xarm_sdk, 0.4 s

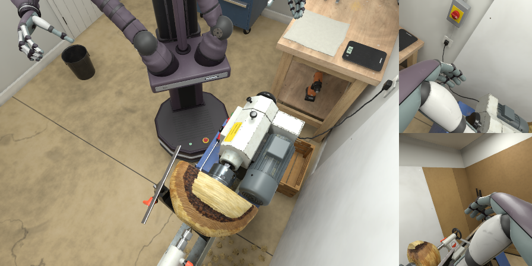R 358 -460 1463, 66 61 -43, 75 -51 43, 114, tips 15 -24 137, 21 109 141, 4 109 141, -13 110 136, -28 111 118. L 327 349 1406, 78 -38 -49, -23 -91 34, 114, tips 15 24 137, 21 -109 141, 4 -109 141, -13 -110 136, -28 -111 118. Camera 1102 -147 2053, -47 9 -88, 24 97 -3
right.set_servo_cartesian([358.1, -460.1, 1463.3, 135.3, -52.3, 94.0])
right.set_gripper_position(850)
right.move_thumb(15.1, -24.4, 137.4)
right.move_index(21.1, 109.2, 140.6)
right.move_middle(3.9, 109.5, 140.5)
right.move_ring(-12.5, 110.0, 135.9)
right.move_little(-28.1, 111.1, 118.1)
left.set_servo_cartesian([327.0, 349.1, 1406.1, 145.3, -53.2, 15.1])
left.set_gripper_position(850)
left.move_thumb(15.0, 24.4, 137.4)
left.move_index(21.1, -109.3, 140.6)
left.move_middle(3.9, -109.3, 140.5)
left.move_ring(-12.5, -110.0, 135.9)
left.move_little(-28.0, -111.1, 118.1)

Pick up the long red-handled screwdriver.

right.set_servo_cartesian([358.4, -460.1, 1466.6, 135.3, -52.3, 94.0])
left.set_servo_cartesian([336.5, 338.9, 1406.4, 144.3, -54.0, 13.4])
left.set_gripper_position(802)
left.move_thumb(15.0, 16.4, 139.4)
left.move_index(21.1, -100.3, 140.6)
left.move_middle(3.9, -100.3, 140.5)
left.move_ring(-12.6, -101.0, 135.9)
left.move_little(-27.0, -105.1, 121.1)
